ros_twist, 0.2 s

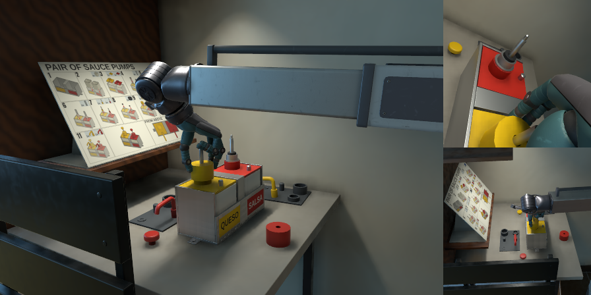R 761 -108 169, 1 0 -100, -56 -83 0, 46, tips 15 14 122, 24 74 123, 6 75 124, -8 29 64, -17 31 56. Base. Camera 385 603 388, 40 -89 -22, -91 -41 -3

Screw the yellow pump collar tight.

twist: {linear: {x: 0.000, y: 0.000, z: 0.000}, angular: {x: 0.00, y: 0.00, z: -0.04}}
gripper: {position: 0.033}
thumb: {thumb_x: -0.006, thumb_y: -0.090, thumb_z: 0.015}
index: {index_x: 0.000, index_y: 0.051, index_z: 0.005}
middle: {middle_x: 0.000, middle_y: 0.061, middle_z: 0.015}
ring: {ring_x: -0.004, ring_y: -0.001, ring_z: 0.007}
little: {little_x: 0.000, little_y: 0.000, little_z: 0.000}
cmd_vel: {linear: {x: 0.000, y: 0.000}, angular: {z: 0.00}}
